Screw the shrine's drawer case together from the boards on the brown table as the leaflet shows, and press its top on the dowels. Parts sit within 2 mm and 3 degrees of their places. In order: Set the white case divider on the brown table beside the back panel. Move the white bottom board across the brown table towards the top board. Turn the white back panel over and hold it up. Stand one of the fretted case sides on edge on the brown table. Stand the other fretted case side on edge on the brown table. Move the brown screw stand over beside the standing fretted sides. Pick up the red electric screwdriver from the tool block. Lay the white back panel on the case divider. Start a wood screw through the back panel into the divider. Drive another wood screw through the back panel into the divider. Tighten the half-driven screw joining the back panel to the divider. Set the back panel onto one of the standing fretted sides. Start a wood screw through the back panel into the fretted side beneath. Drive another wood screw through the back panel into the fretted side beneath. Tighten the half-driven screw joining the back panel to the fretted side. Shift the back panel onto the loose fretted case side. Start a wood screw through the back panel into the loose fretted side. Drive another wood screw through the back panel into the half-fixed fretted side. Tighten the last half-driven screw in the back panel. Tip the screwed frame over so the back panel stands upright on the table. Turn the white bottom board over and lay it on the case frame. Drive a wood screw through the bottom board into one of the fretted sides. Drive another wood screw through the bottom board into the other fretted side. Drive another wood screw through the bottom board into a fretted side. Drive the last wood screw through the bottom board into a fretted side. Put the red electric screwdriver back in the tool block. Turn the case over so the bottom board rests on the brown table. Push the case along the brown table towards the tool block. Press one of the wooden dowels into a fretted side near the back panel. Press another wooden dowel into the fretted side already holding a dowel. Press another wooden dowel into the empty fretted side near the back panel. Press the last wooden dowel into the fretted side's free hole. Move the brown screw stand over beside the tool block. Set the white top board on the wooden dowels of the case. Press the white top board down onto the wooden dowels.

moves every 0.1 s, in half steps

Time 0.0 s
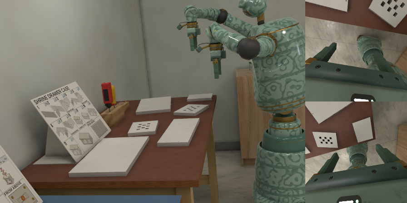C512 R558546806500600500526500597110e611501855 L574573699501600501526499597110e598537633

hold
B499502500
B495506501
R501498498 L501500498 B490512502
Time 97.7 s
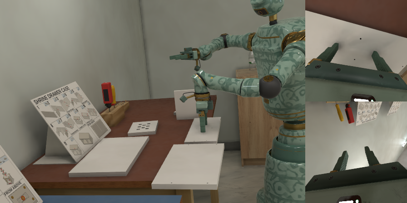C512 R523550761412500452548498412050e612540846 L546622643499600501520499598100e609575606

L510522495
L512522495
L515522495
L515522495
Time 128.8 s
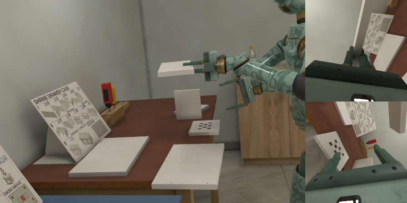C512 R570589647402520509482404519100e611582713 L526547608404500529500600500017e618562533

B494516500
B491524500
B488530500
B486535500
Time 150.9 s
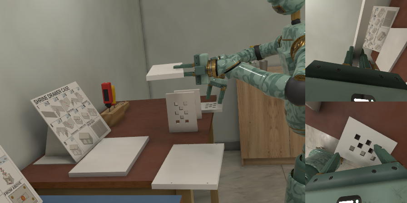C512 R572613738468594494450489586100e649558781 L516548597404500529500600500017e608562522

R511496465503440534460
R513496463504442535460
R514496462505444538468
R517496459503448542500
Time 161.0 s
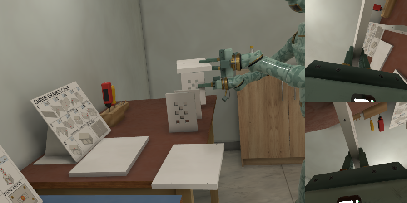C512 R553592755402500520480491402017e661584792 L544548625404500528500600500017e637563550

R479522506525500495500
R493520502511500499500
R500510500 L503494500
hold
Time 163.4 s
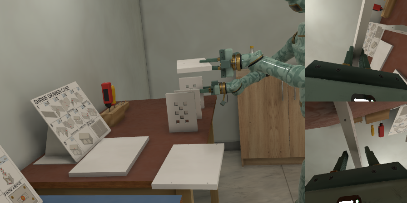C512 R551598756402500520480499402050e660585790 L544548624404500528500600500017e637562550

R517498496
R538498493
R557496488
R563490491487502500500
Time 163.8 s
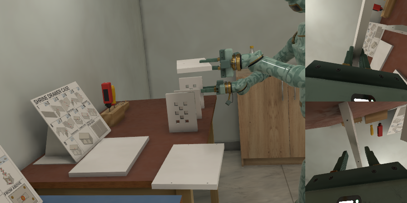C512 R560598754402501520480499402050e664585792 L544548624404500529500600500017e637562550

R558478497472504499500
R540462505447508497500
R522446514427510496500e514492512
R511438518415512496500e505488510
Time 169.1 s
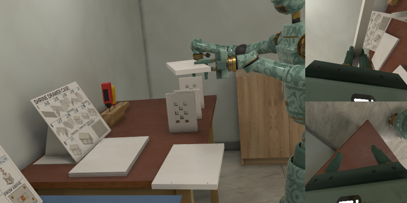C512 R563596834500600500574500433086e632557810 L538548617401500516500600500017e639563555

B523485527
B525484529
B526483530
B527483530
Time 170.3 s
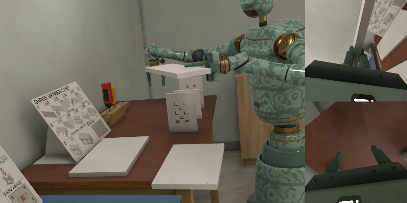C512 R492596815500600500590500455086e566557810 L527548599401500488500600500017e641563566

B527482532
B527483531
B526483530
B525483529
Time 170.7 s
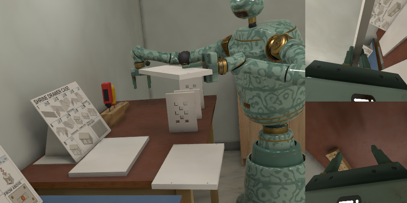C512 R470596804500600500593500464086e544557805 L524548592402500479500600500017e641562570

B524484528
B522486526
B521486524
B520487523
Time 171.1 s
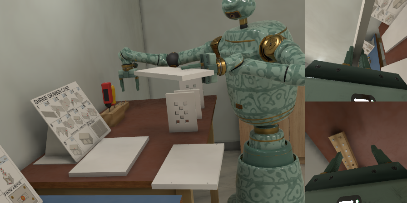C512 R453596793500600500596500471086e525557800 L523548586404500472500600500017e641563573

B518488521
B516489519
B515490517
B513491515
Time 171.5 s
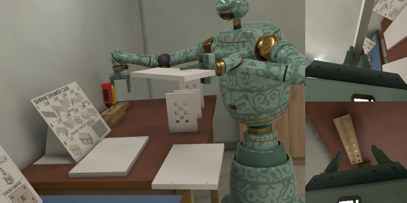C512 R441596785500600500597500476086e512557796 L522548582406500467500600500017e641563575

B511493513
B509494511
B507495508
B505497506
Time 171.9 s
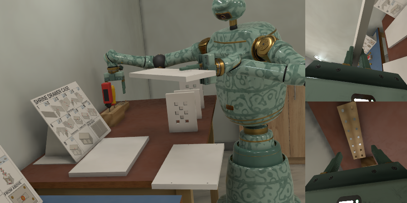C512 R434596780500600500598500479086e505557793 L522548580407500464500600500017e641563577

B503498503
hold
hold
hold
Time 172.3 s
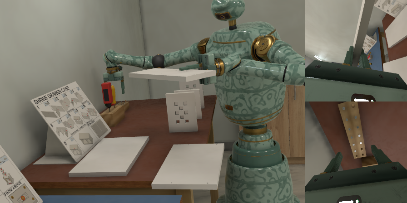C512 R434596780500600500598500479086e503557792 L522548579407500464500600500017e641563577

hold
R503508500
R503518500 L502496501
R504534498
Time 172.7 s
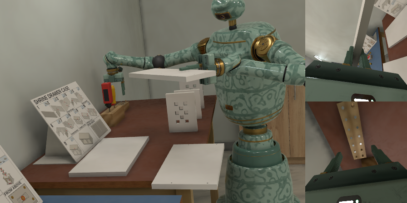C512 R434599780500600500598500479086e504558793 L522548579407500464500600500017e641563577

R505544497
R507538498
R504524498
R503512500
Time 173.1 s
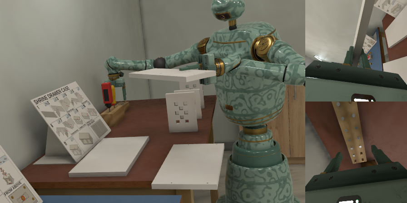C512 R435606779500600500598500479086e505562793 L522548579407500464500600500017e641563577

hold
hold
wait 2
R504504508
R505510515
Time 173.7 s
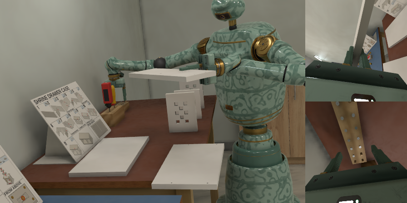C512 R435607779500600500598500479086e505562794 L522548579407500464500600500017e641563577

R506522526
R508532533
R508546528
R507554516
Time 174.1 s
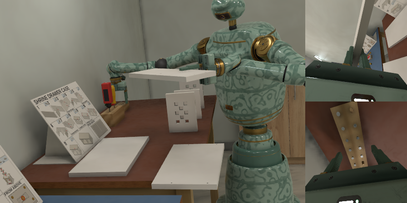C512 R436614785500600500598500479086e508565797 L522548579407500464500600500017e641563577

R503546505
R500532503
R502516501
hold
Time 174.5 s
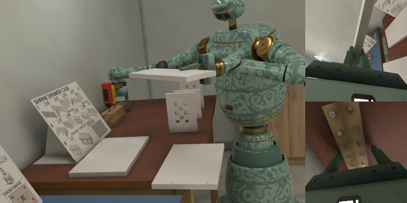C512 R436621786500600500598500479086e508568796 L522548579407500464500600500017e641563577

R502498501
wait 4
R500498500
hold
hold
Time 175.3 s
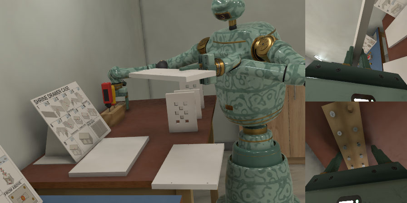C512 R436621786500600500598500479086e508568796 L522548579407500464500600500017e641563577

hold
R502498501500500500460
R502498501500500500460
R500498500500500500460
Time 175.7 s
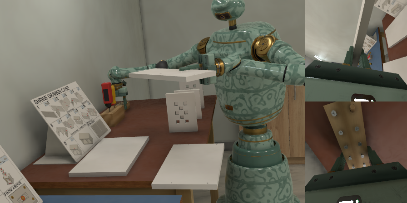C512 R436621786500600500598500479059e508568796 L522548579407500464500600500017e641563577

R500498500500500500490
R500498500500500500490
R502498501500500500490
hold
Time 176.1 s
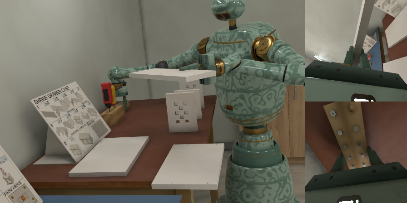C512 R436621786500600500598500479060e508568796 L522548579407500464500600500017e641563577

hold
hold
hold
R502486501
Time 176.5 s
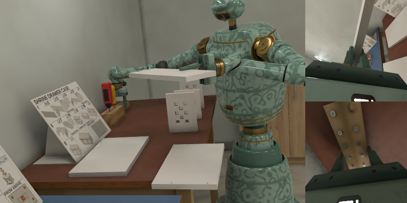C512 R436621786500600500598500479060e508568796 L522548579407500464500600500017e641563577

R503468500500498500500
R505436497499494502500
R508408494499490502500
R513386490498486499500
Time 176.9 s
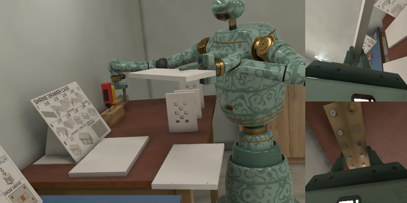C512 R437607785499600500599501485060e508564799 L522548579407500463500600500017e641563577

R517376486498480499500
R519372484500476500500e496436515
R521372484500476500500e499422517
R526378482498476499500e498416514
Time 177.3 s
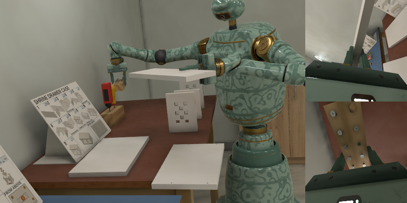C512 R442581781499600500600501501060e508551802 L522548579407500463500600500017e641562577

R532390477498476499500e504424514
R551418462500476500500e515440523
R571448445500476500500e528452535
R586474436498478499500e530456536
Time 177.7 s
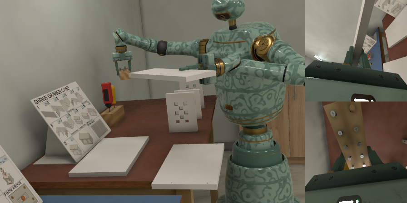C512 R453567772498600501598501519060e511538807 L522548579407500463500600500017e641562577

R588490433498480496500e529458530 Le500502500
R571498447498484496500e519470521
R547498466498488499500e512480510 Le500502500
R524496484498494499500
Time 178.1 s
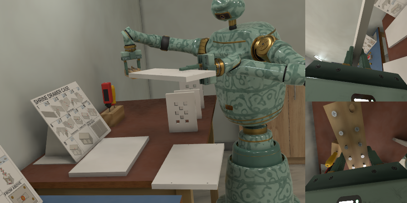C512 R466567762499600500596501529060e516532812 L522548579407500464500600500017e641562577

R510496495
hold
hold
hold
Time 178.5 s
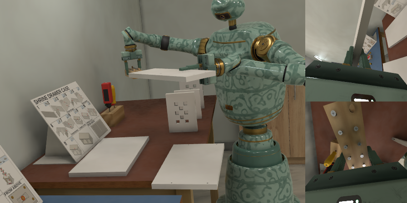C512 R466567762500600500596500529060e516531812 L522548579407500464500600500017e641562577

B497504493
B493511482
B488520469
B484527457
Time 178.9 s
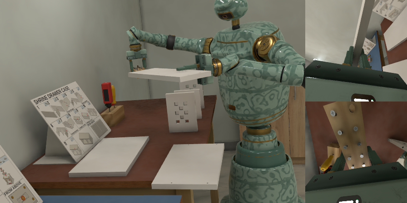C512 R475567769500600500597500523060e525531814 L519548582405500470500600500017e638562573

B480533447
B477539439
B475543433
B474544430
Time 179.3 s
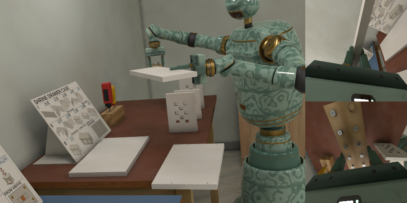C512 R503567783500600500600500505060e559531819 L512548592401500488500600500017e628562562

B475544431
B476542434
B477538440
B480533448
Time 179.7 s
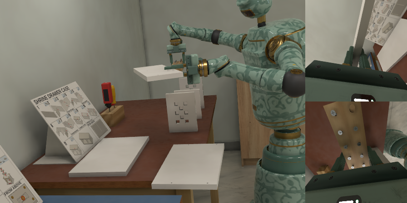C512 R534567792500600500599500486060e596531817 L507548603400500506500600500017e615562552

B484527458
B489519470
B493510483
hold
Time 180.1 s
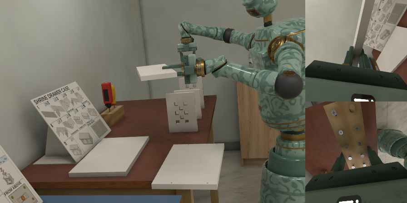C512 R547567794500600500598500479060e614531813 L505548607401500514500600500017e608562547

hold
hold
hold
hold
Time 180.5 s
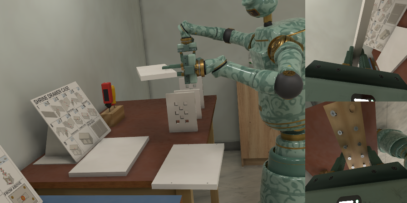C512 R547567794500600500598500479060e614531813 L505548608401500514500600500017e608562547

hold
hold
hold
R503510500 L503496500
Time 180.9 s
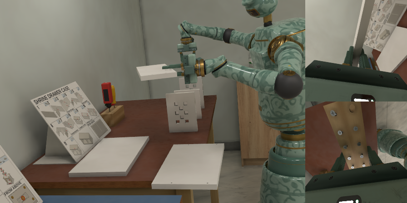C512 R547567794500600500598500479060e614531813 L505548608401500514500600500017e608562547

R501530498
R501560498
R501584498
R503598497
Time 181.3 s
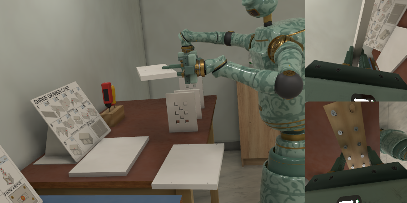C512 R546582794500600500598500479060e615536814 L505548608401500514500600500017e608562547

R503604497
R503604497502498501500
R504604498
R503600497
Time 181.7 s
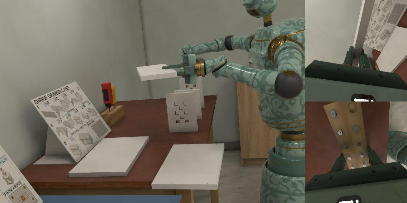C512 R546605793500600500598500479060e615542815 L506548608401500514500600500017e608562547

R501588498
R501562498
R503536500
R503514500
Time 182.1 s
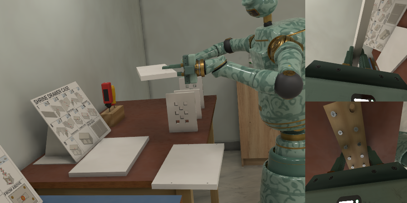C512 R546617793500600500598500479060e614546814 L505548608401500514500600500017e608562547

R503502500
hold
hold
hold
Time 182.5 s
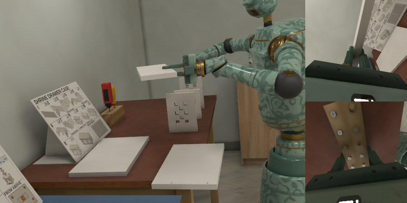C512 R546617793500600500598500479060e614546814 L505548608401500514500600500017e608562547

hold
R501498498
R501502498
R502506501
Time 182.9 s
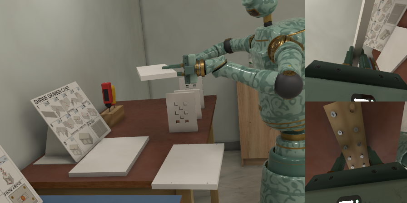C512 R546618793500600500598500479060e614546814 L505548608401500514500600500017e608562547

R502508501
R503508500
R501506498
R500506500
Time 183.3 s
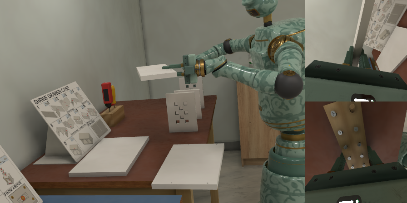C512 R546620793500600500598500479060e614547814 L506548608401500514500600500017e608562547

R502506501
R503508500
R503496500 L503496500
hold
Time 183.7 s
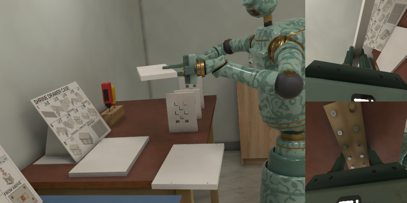C512 R546621793500600500598500479060e613547814 L506549608401500514500600500017e608562547

hold
hold
hold
hold
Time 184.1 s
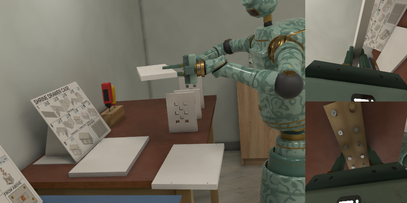C512 R546621793500600500598500479060e613547814 L506549608401500514500600500017e608562547

R501498498500500500524
R503498500
hold
hold
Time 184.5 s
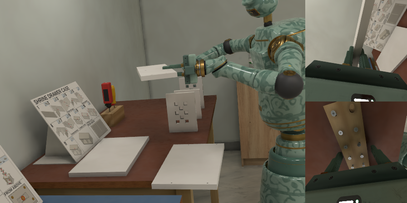C512 R546621793500600500598500479084e613547814 L506549608401500514500600500017e608562547

hold
R500494500
R500488500
R500468500500498500500
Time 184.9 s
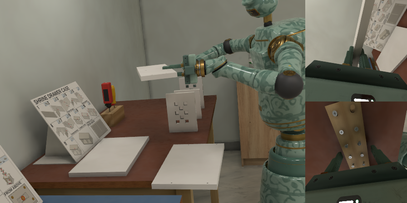C512 R546620793500600500598500480084e613547814 L506549608401500514500600500017e608562547

R503444500500496500500
R499432502500484500500
R493432502500466500500
R486442504498442499500
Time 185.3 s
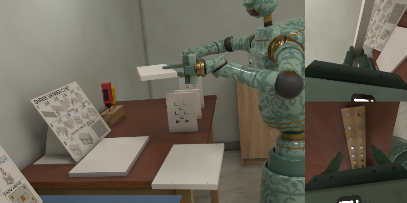C512 R545606793500600500600500498084e615544814 L506549608401500514500600500017e608562547

R480452504498422499500
R479458506500410500500
R479460506500408500500
R479460506500408500500
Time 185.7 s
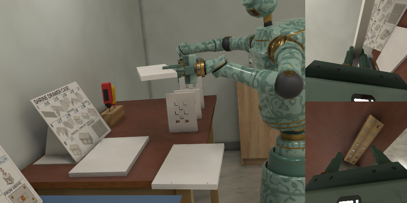C512 R541597794500600500581500559084e612543813 L506549608401500514500600500017e608562547

R478460505500408500488
R479458506501408498500
R479458506501408498500
R479460506500408500500
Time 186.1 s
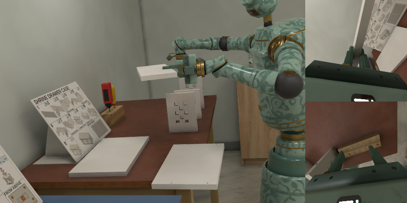C512 R536588795500600500526500597072e607542811 L506549608401500514500600500017e608562547

R479460506500408500500
R479460506500406500500
R478460505500406500500e475490486
R479460506500408500500e475488486
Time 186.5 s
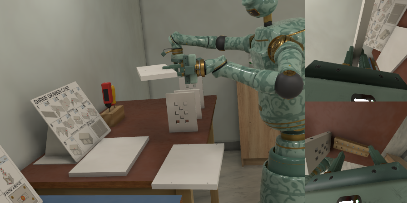C512 R531581797500600500467500594072e602541809 L506549608401500514500600500017e608562547

R479458506500408500500
R479458506500408500500
R479460506500408500500
R479460506500408500500
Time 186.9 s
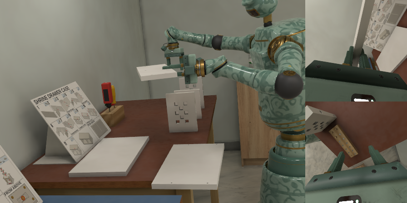C512 R526572798500600499411500545072e596539805 L506548608401500514500600500017e608562547

R479460506500408500500
R479460506502408501500e471482478
R479460506502408501500e474470478
R481458507500408500500e474464475
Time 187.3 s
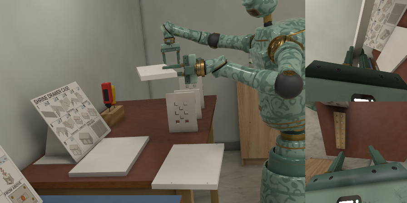C512 R522564799500600500401500487072e590535800 L506548608401500514500600500017e608562547

R481458507500408500500e475466474
R479460506500408500500e476468469
R480460504500412503500e475470471
R486468504500430503500e481476476
